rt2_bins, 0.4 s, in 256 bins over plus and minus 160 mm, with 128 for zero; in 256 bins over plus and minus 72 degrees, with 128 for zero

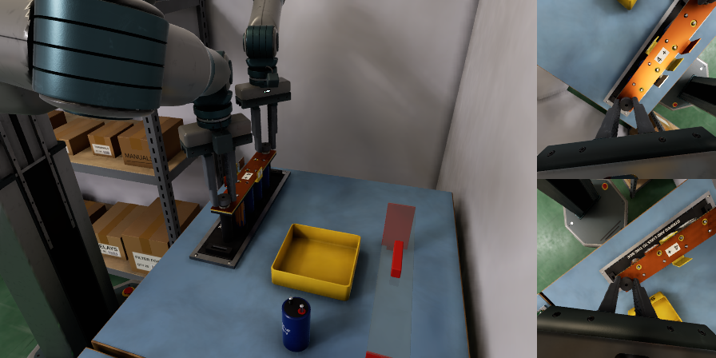R 446 -47 121, 0 1 -100, 77 64 0, 28. L 477 205 120, 0 0 -100, -79 -62 0, 28. Base. Camera 699 -665 557, -21 83 -52, 97 22 -3

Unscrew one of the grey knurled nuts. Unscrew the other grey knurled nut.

0 128 128 128 128 128 213 255 128 128 128 128 128 212 255 128 128 128
